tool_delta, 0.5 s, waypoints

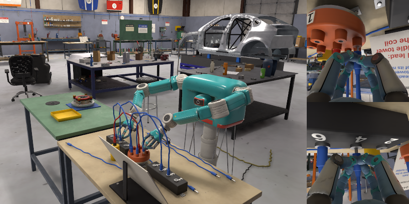R -194 711 1612, -39 68 -62, 25 -57 -78, 6, tips 0 -5 120, 5 0 120, 0 14 122, -17 0 122. L -31 680 1395, -65 73 -20, 69 46 -56, 6, tips 0 2 119, 7 0 121, 0 -17 122, -15 0 122. Base. Camera 803, 1 28 96, 100 -2 0

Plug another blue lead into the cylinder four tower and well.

R509487516501501500494t500520483i471500472m498468475r536499470 L511510518499501500494t500482484i469500471m500535472r534500472 B500500500
